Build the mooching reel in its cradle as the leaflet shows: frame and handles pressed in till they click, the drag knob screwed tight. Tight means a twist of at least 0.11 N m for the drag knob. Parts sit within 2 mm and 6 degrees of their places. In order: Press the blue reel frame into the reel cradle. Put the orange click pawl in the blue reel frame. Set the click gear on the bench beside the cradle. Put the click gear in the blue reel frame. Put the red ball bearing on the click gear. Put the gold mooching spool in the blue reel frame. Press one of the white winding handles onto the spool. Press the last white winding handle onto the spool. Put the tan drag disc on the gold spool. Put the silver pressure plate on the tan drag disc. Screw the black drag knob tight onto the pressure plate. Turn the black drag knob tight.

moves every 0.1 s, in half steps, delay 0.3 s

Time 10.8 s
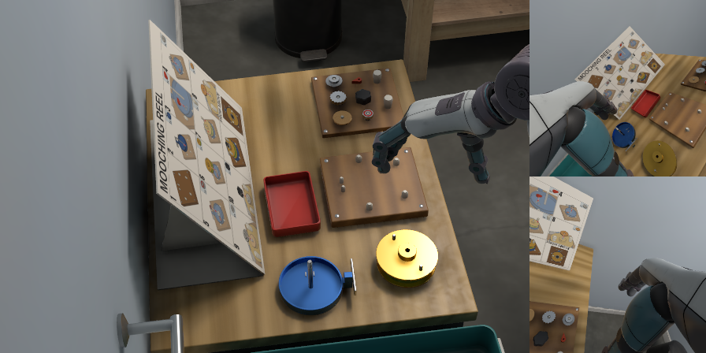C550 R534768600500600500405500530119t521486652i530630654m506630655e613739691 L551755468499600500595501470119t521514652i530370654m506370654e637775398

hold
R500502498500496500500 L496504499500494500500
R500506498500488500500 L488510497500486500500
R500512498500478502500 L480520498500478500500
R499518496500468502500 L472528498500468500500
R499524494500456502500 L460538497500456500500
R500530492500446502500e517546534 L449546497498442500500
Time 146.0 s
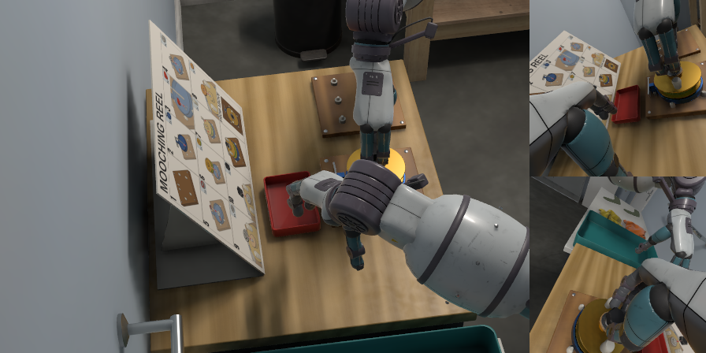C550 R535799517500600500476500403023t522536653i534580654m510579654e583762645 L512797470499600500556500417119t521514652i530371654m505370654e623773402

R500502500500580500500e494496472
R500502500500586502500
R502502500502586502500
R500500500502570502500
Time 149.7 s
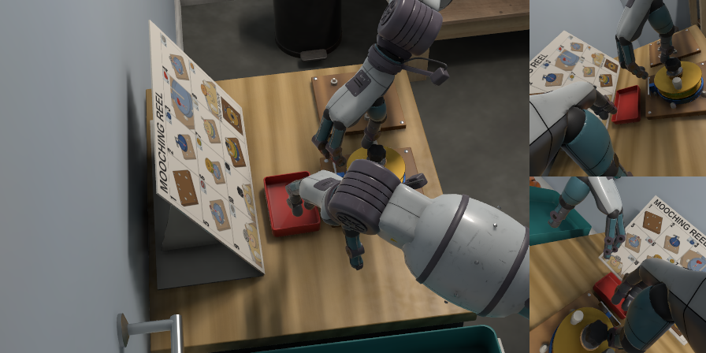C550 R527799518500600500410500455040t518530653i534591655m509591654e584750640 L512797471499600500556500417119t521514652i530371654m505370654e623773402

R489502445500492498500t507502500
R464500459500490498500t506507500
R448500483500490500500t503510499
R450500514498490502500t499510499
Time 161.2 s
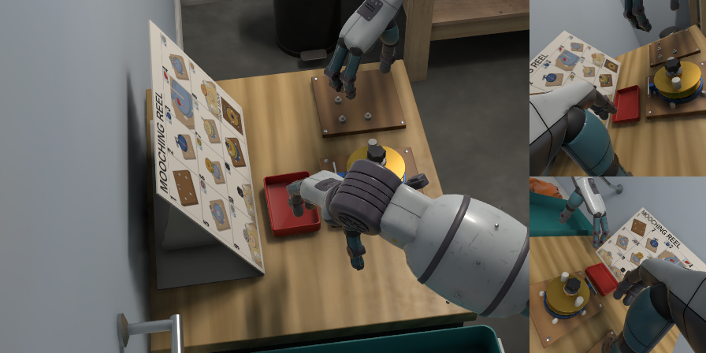C550 R533782546499600500419499442069t521513653i534603655m509603655e598737668 L512797470499600500556500417119t521514652i530371654m505370654e623773402

hold
hold
hold
hold
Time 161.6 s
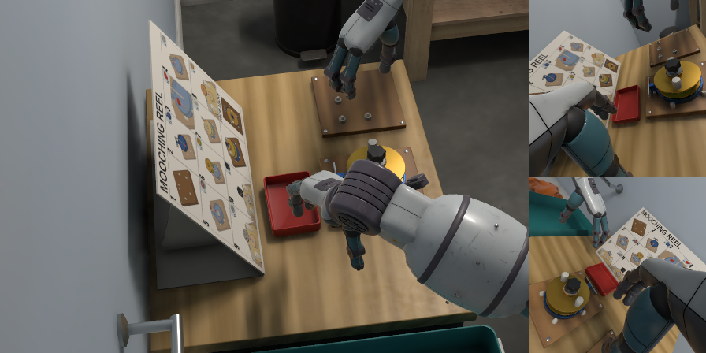C550 R533782546499600500419499442070t521513653i534603655m509603655e598737668 L512797470499600500556500417119t521514652i530371654m505370654e623773402

hold
hold
hold
hold
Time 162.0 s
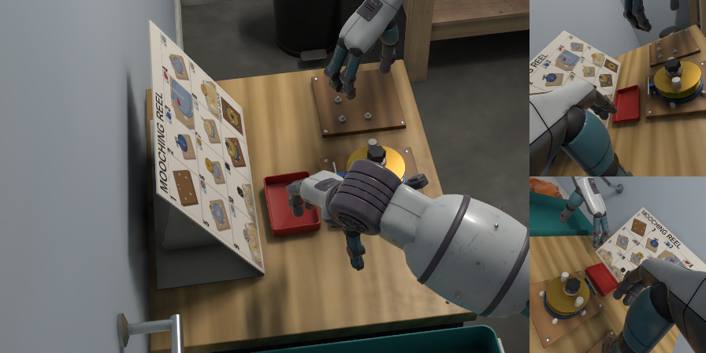C550 R533782546499600500419499442070t521513653i534603655m509603655e598737668 L512797470499600500556500417119t521514652i530371654m505370654e623773402

done
